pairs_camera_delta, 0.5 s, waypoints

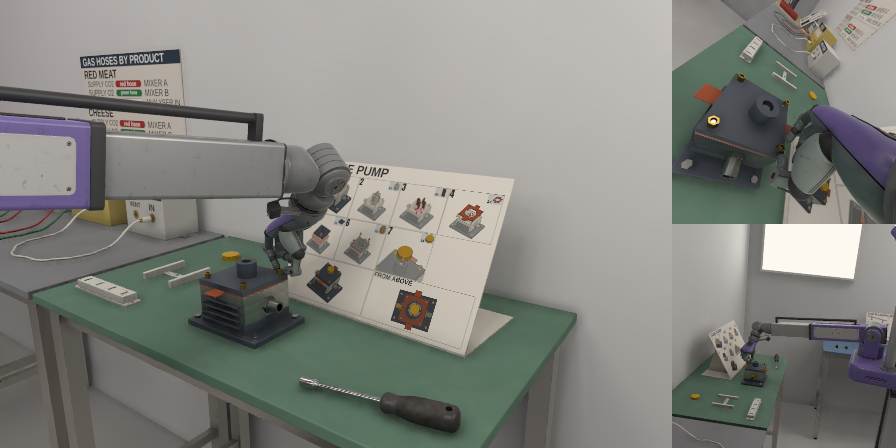R -94 90 963, 2 97 26, -61 -19 77, 6, tips 17 32 104, 17 70 107, 6 36 87, -9 32 78, -19 32 70. Base. Camera 1235, -1 -97 -25

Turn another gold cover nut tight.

position x=-7 y=-3 z=+2 rotation rx=-0.2 ry=-45.6 rz=-12.5 grip=-4 thumb thumb_x=+0 thumb_y=-1 thumb_z=+0 index index_x=+2 index_y=-9 index_z=-5 middle middle_x=+0 middle_y=+0 middle_z=+0 ring ring_x=+0 ring_y=+0 ring_z=-1 little little_x=+1 little_y=+0 little_z=+0 | base forward=+0 left=+0 turn_left=+0.0
